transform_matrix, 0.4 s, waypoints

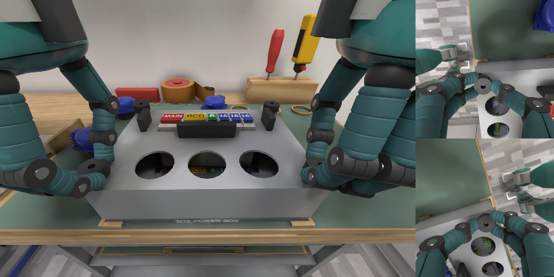R 303 -112 105, 0 0 -100, -97 25 0, 14, tips 0 -16 145, 12 15 146, -12 15 147. L 302 112 104, 0 0 -100, 99 -11 0, 14, tips 0 16 145, 12 -16 146, -12 -15 146. Base. Head 0 37. Camera 195 0 215, 80 0 -60, 0 -100 0
right matrix: -0.253 -0.967 0.004 0.303 -0.967 0.253 -0.001 -0.112 0.000 -0.004 -1.000 0.105; gripper: 0.014; thumb: 0.000 -0.016 0.145; index: 0.012 0.015 0.146; middle: -0.012 0.015 0.147
left matrix: 0.112 0.994 0.001 0.302 0.994 -0.112 -0.002 0.112 -0.002 0.001 -1.000 0.104; gripper: 0.014; thumb: 0.000 0.016 0.145; index: 0.012 -0.016 0.146; middle: -0.012 -0.015 0.146
base: 0.000 0.000 0.000
head: -0.001 0.648

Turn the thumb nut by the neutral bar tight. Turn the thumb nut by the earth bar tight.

right matrix: -0.936 -0.352 0.001 0.302 -0.352 0.936 0.001 -0.113 -0.002 0.000 -1.000 0.106; gripper: 0.000; thumb: 0.000 -0.003 0.141; index: 0.012 0.007 0.143; middle: -0.012 0.006 0.143
left matrix: 0.874 0.487 0.001 0.301 0.487 -0.874 0.000 0.111 0.001 0.000 -1.000 0.105; gripper: 0.000; thumb: 0.000 0.004 0.141; index: 0.012 -0.010 0.144; middle: -0.012 -0.006 0.143
head: -0.002 0.646
